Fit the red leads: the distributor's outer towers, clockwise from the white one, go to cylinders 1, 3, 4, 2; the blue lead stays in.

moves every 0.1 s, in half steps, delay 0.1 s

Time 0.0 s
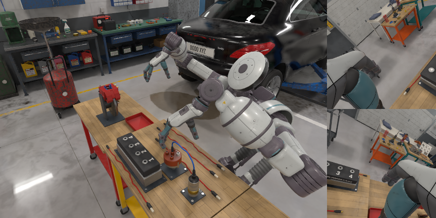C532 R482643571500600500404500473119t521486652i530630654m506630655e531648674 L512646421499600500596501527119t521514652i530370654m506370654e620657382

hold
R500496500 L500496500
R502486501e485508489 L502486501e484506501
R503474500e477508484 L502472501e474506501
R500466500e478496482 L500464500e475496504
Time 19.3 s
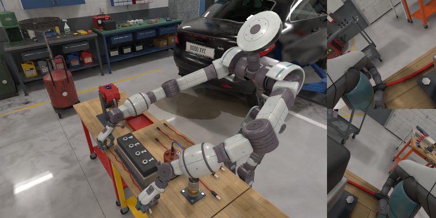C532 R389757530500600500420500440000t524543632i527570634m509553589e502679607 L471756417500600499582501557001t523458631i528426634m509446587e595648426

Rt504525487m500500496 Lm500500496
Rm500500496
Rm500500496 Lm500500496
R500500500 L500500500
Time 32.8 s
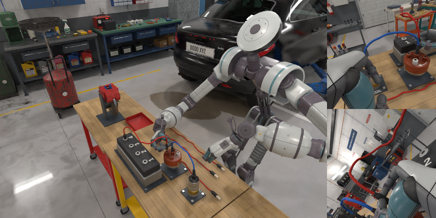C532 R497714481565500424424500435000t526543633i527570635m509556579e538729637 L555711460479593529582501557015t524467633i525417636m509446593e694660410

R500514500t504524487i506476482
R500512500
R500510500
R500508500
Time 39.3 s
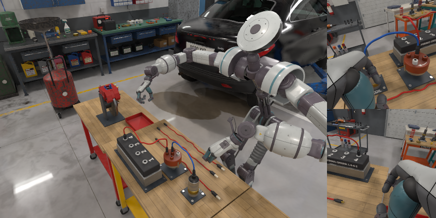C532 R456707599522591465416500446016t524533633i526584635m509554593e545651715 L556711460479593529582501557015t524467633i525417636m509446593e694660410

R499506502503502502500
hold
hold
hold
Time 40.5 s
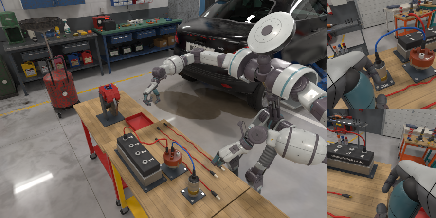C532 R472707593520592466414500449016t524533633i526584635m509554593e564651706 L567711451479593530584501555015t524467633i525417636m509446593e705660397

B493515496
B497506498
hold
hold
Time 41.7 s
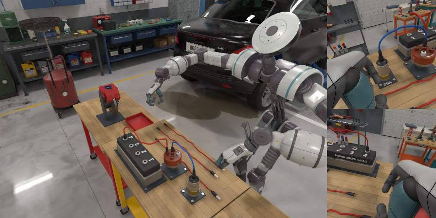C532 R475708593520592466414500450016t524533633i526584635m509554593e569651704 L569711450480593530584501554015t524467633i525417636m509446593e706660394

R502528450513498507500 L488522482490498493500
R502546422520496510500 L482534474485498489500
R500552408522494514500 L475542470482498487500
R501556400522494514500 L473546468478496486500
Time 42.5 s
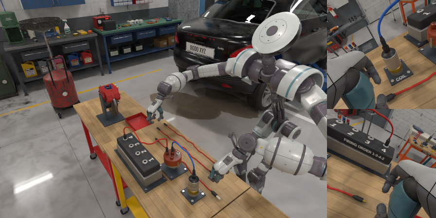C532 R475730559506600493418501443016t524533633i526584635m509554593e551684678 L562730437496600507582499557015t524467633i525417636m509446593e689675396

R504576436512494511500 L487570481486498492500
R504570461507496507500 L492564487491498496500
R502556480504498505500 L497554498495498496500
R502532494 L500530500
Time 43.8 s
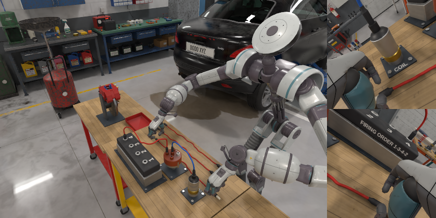C532 R476750549500600500420500440016t524533633i526584635m509554593e550696667 L559749434501600500581499559015t524467633i525417636m509446593e684684399

R503538500 L500538500
R503526500 L502526501e500504503
R500512500 L500512500
L502510501
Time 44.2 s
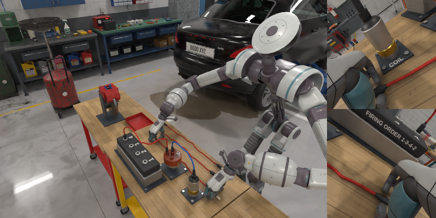C532 R476757548500600500420500439016t524533633i526583635m509554593e551698666 L558755434500600500581500558015t524467633i526417635m509446593e684686400

Li500499501
Rt500501500i500499501 Lt500499500i500501501
Rt500504500i500496501 Lt499496500i500504501
hold
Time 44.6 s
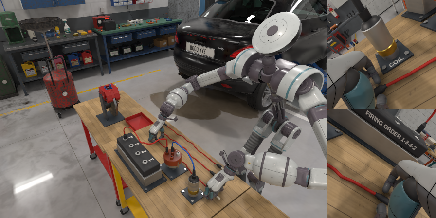C532 R476757548500600500420500439015t524533633i526583634m509554593e551698666 L558756434499600500581501558014t524467633i526418634m509446593e684686400

Rt500504500i500496501 Lt500496500i500504501
Ri500496501 Li500503501
Rt500502500i500496501 Li500503501
Rt500502500i500496501 Lt500498500i500503501
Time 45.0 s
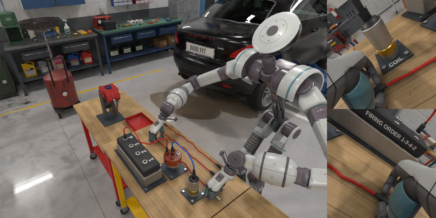C532 R476757548500600500420500439008t524538633i526577634m509554593e551698666 L558756434500600500581500558007t524462633i526423634m509446593e684686400

Rt500502500i500496501 Lt500498500i500503501
Rt500503500i500496501 Lt500501500i500499501
Rt500504500i500496501 Lt501491496i501507497m500500498
Rt500499500i500501501 Lt502481491i503516492m500501496
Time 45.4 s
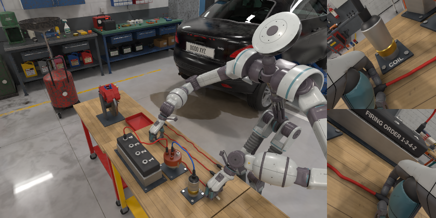C532 R476757548500600500420500439004t524539633i527573635m509554593e551698666 L558756434500600500581500558006t524462633i527425634m509446593e684686400

Rt501509496i501492496m500500498 Lt504475487i505522487
Rt503519490i504484490m500499496 Lm500500496
Rt504526485i505478485 Lt504476488i505523488m500500496
Rt504524487i505479487m500500496 Lm500500496
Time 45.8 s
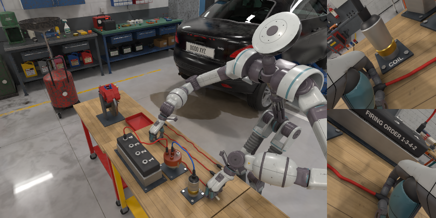C532 R476757548500600500420500439000t524543632i527571633m509554590e551698666 L558756434500600500581500558001t524458631i527426633m509446588e684686400

Rt504524487i505477486m500500496 Lm500500496
Rm500500496 Lm500500496
Rm500500496
Rm500500496 Lm500500497
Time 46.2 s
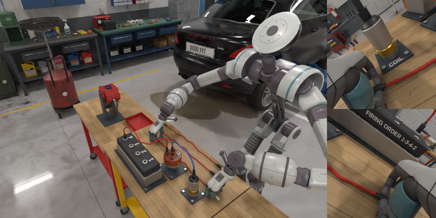C532 R476757548500600500420500439000t524543632i527571634m509554585e551698666 L558756434500600500581501558001t523458632i527426633m509446583e684686400

R500500500 L502502501
R501480498500502500500m500500497 L502482501501500498500m500499498
R505452494497506498500 L501456498503500500500
R511426485491514496500m500501498 L498432496506500505500i505523486m500498498
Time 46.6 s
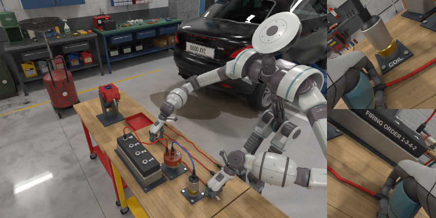C532 R477754548500600499420500440000t524543632i527570634m509554581e550697667 L558753434500600500581500558002t523458632i527426634m509446580e684684399

R518418476486522492500e491488499 L496424495510500507500
R522426469481528492500m500502498 L499434492514500508500
R522438466481530492500 L497448490514500508500
R522452466479530492500 L497460490514498508500
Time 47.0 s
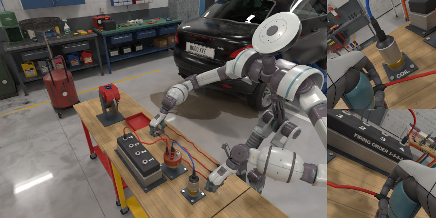C532 R480738542504599488411498455000t523543632i527570634m509556579e549697666 L558739433495600508581500558002t523458632i527426634m509444578e689678397

R519458467477530494500 L496464492516498509500
R522464466479530495500 L499468492516500509500e525470493
R523464465478530496500 L500472490516500509500e525470493
R523468465478530496500 L500476490515498511500
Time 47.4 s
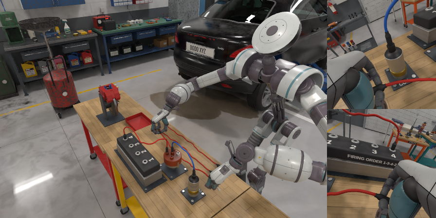C532 R485729534504596471403497477000t523543632i527570634m509556578e551702662 L557731432489598518581498558002t523458632i527426634m509444578e693672395

R523472465477528498500 L501478491515498511500
R522472466477528501500 L501478491515498511500
R525476466477530501500e515538469 L501478491516498509500
R525476466477530501500 L501480491516498509500
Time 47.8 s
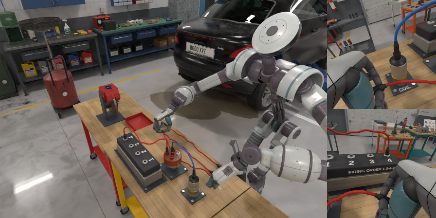C532 R489722526497589455400496499000t523543632i527570634m509556578e553711656 L556726431481594528580498559002t523458632i527426634m509444578e699668395

R523478465478528504500 L503480490515498511500
R524482463476528505500 L504482491515498511500
R525480462476530505500 L504480491515498511500
R525482462478530506500 L506482492515496511500
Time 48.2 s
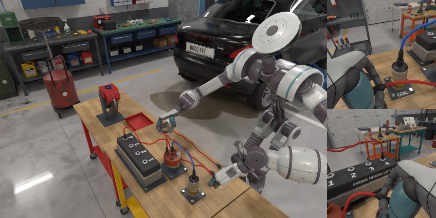C532 R494717519484580442402496521000t523543632i527570634m509556578e558721646 L557721429474589538580497560002t523458632i527426634m509444578e704664395

R525482462479528509500e524550439 L507482490515496511500
R525486462479528509500e527548438 L509482491515498513500
R525484462477528511500e532548432 L510480490515496513500
R524484460477528511500e535546427 L510478490515496511500
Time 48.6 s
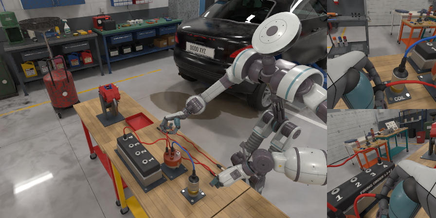C532 R498712511467568434409496542000t522544632i527570634m509556578e564731633 L558717428466582546579498562002t523458632i527426634m509444578e710659395

R525488459479528512500e537544425 L511480491515496511500
R525488459479530515500e538540424 L511480491513496512500t506477488
R525488459480530518500e538536424 L513480489513496512500
R525488459480528518500t507524488i505477485e537530425 L511478491515496513500
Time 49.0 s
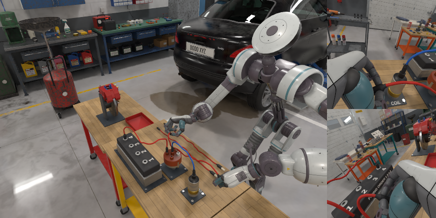C532 R502708503447553434421497561000t522544632i527570634m509556578e572740617 L560712426459574553577498564002t523458632i527426634m509444578e716653396

R525492459480528518500e537526425 L511480491515496513500
R523494458482528519500e534522426 L511480491513496512500
R522498456483528520500e532518425 L511478491513496512500
R522498456483526520500e529512425 L510478493513498512500
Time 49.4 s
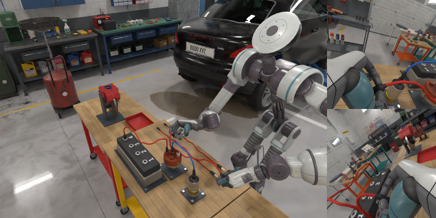C532 R506705495428536440435498576000t523544632i527571634m509556578e579744601 L562707424451564558575498566002t523458632i527427634m509444578e721648397

R520500458485526521500e525508427 L509478491512498511500
R519504457486528522500e523504428 L505478494511496513500
R517510456486528522500e523500428 L500476493511496513500
R513520455486526522500e520496431 L491476496510500510500
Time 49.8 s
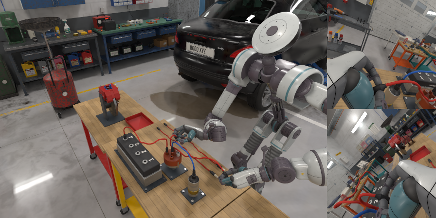C532 R510704487413518453452499588000t523544632i527571634m509556578e584746586 L563702423444555562574499567002t523458632i527427634m509444578e723644398

R506530457488526523500e517494436 L482478497507500507500
R497542466492520519500e511494451 L467482501502502504500
R492544477496512512500 L460486504497504500500
R491532489 L472494505498504499500
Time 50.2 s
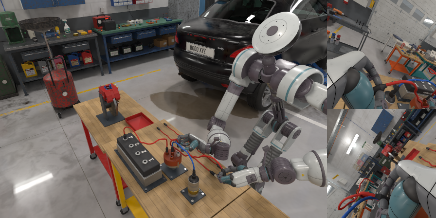C532 R510710480405501468468500595000t523544632i527571634m509556578e587744575 L558697423443550565575500566002t523458632i527427634m509444578e719648396

hold
hold
hold
hold
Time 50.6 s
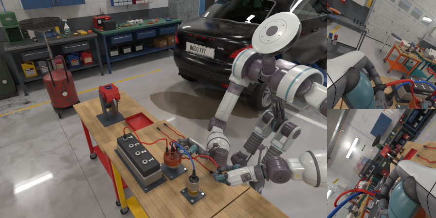C532 R509713479405500469469500595000t523544632i527571634m509556578e587744575 L556697424444551565576500565002t524458632i527427634m509444578e719649396

hold
hold
L498500499
hold
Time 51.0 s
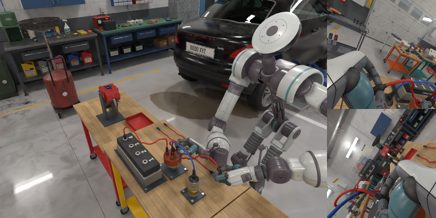C532 R509713479405500469469500595000t523544632i527571634m509556578e587744575 L556697423444551565576500565002t524458632i527427634m509444578e718650396

hold
hold
R504506501
R508510503
R506512502
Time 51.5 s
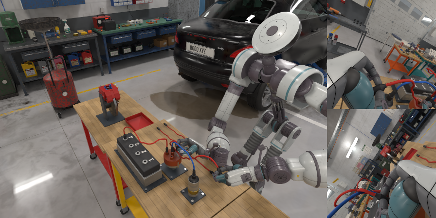C532 R510713479405500469469500595000t523544632i527571634m509556578e587745575 L556697423444551565576500565002t524458632i527427634m509444578e718650396

R500510500
R498512499
R499512502
R499510502
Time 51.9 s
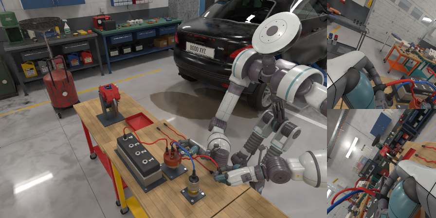C532 R510716479405500469469500595000t524543632i527571634m509556578e588745576 L556697423444551565576500565002t524458632i527427634m509444578e718650396

R498508503
R498506503
hold
hold
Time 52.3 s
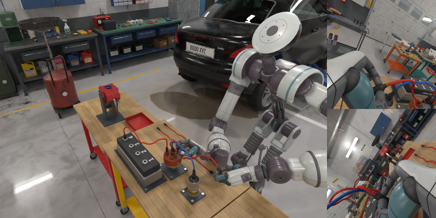C532 R510717480405500469469500595000t525543632i527571634m509556578e589746577 L556697423444551565576500565002t524458632i527427634m509444578e718650396

R497508500
R499512502
R499518502500500500500
R497522500t503526485i505476485 Lt506477489i505523485
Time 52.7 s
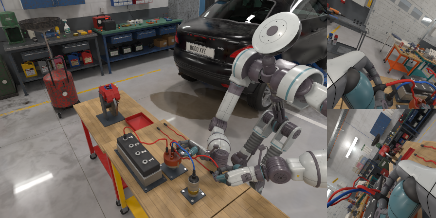C532 R510718480405500469469500595000t526543633i527570634m509556578e589746577 L556697423444551565576500565002t524458632i527427634m509444578e718650396

R498524499
R497522498
R497518498
R498516499
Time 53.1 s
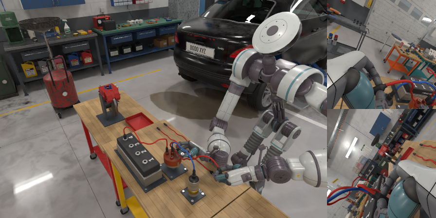C532 R510720480405500469469500595000t526543632i528571634m509556578e590746577 L556697423444551565576500565003t524458632i527427634m509444578e718650396

R497508500
R497498500e492498501
R498496499
hold
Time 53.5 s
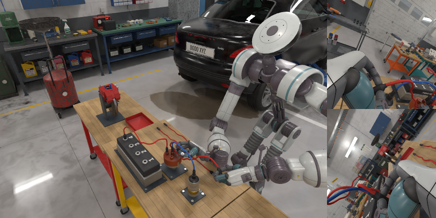C532 R510719480405501469469500595000t525543633i527571634m509556578e589746577 L556697423444551565576500565003t524458632i527427634m509444578e718650396

hold
hold
hold
R497500500
R497502500
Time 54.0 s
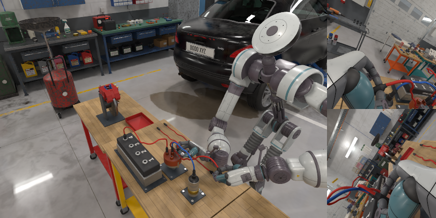C532 R510719480405500469469500595000t525543633i527571635m509556578e589746577 L556697423444551565576500565003t524458632i527427634m509444578e718650396

Rt502518490i503484490m500499503
Rt500502497i500500497m500499507
Rt499491502i498512500m500497511
Rt499489503i497513501m500499511
Rt499488503i497512502
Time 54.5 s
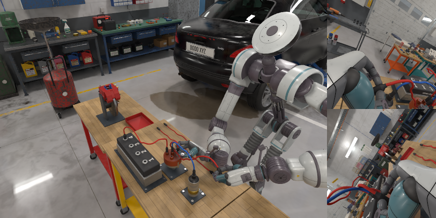C532 R510719480405500469469500595010t524537634i526580634m509553589e589746577 L556697423444551565576500565003t524458632i527427634m509444578e718650396

Rt499492500i499504501
Rt500495498
R504500501i500499500
R524494508t500499499 L500500503
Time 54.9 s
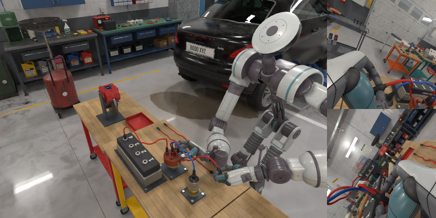C532 R510719480405500469469500595020t524529633i525584635m509554592e589746577 L556697423444551565576500565003t524458632i527427634m509444578e718650396

R545484516t500501500 L499500509502498501500
R552474523501496498500t500503500e514512525 L494498523503496502500
R546466526502494497500t500503500e508508530 L490498535504494505500e496530502
R536464526504492495500t500503500e505506531 L486496547504490505500
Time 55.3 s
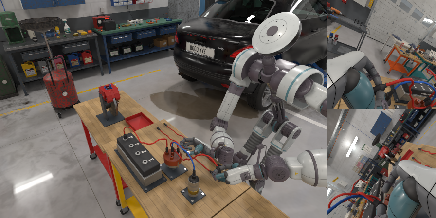C532 R520714484406502466466499594018t524531633i525584635m509554592e592748582 L554696427441549564574500567003t524458632i527427634m509444578e718653396

R518468526505488494500e499506536 L482498556505488506500
R506472526503486492500e491504540 L478496565506486509500
R498472530504484491500 L473496572506484509500
R489474539507480490500 L468492583506480512500e465636531
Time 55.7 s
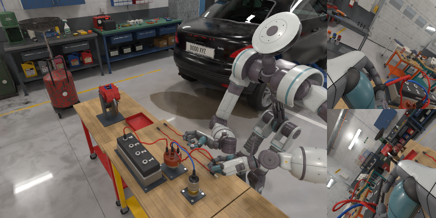C532 R523709489409508458458499591016t524533633i525584635m509554592e592749588 L551696438434544561568501574003t524458632i527427634m509444578e716664398

R483478544510476490500 L462492594508478513500e444640536
R476484547511472488500 L458494596507478515500e427624536
R472488549511472488500 L455492596507480515500e415620542
R470492552511470488500 L453492592505480514500e408632562
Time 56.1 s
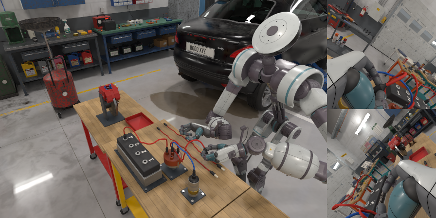C532 R519705498420519443442497581016t524533633i525584635m509554592e587748604 L542694456421534551555503583003t525459632i527427634m509444578e706690404

R470492552512470487500 L453494589506480512500e403640583
R469492554514468488500 L450494587505480511500e399632595
R469496554515468489500 L446498585503480512500e398618604
R466498554515468489500 L443498579503482512500
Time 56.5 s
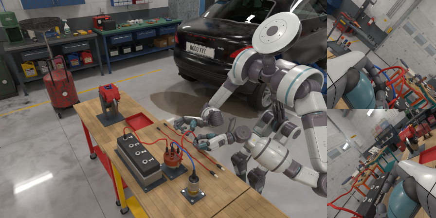C532 R513704509439533428423496563016t524533633i525584635m509554592e577740632 L531692476410523538540503592003t525459632i527427634m509444578e681724426

R466498554517468490500e454430622 L442498574502484511500
R466496554517468490500e453416624 L440496565503484510500e409568602
R465496556517468490500e457404622 L441498561503484510500e414552596
R465496556519466491500 L439500554501484508500e417534581
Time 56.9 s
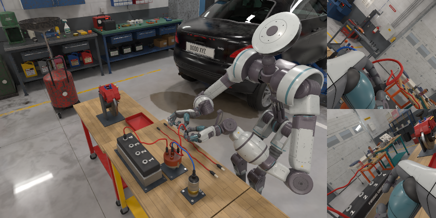C532 R507704520460546421410495543016t524533633i525584635m509554592e568723657 L518691489405516527528503596003t525459632i527427634m509444578e662739447

R466498554520466492500 L438500549501486508500e419518565
R467496553520468492500 L436498540503486507500e424512561
R467496553520468492500 L435502535501488506500e430510566
R466496554521468495500 L433500531501488506500e434506564
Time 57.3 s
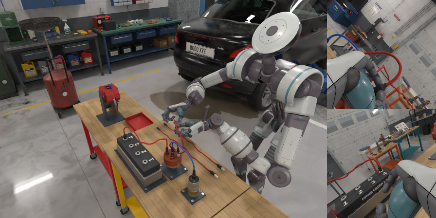C532 R502704531481559421402495520016t524533633i525584635m509554592e562699678 L504691497402510517518503598003t525459632i527427634m509444578e645742461

R466496554521468495500 L431502527501490506500e436500558
R466496554521468495500 L430502521502490504500e437496550
R466496554521468498500 L428504517502492504500e440490546
R467496553521470498500 L425502512502492504500e440486543
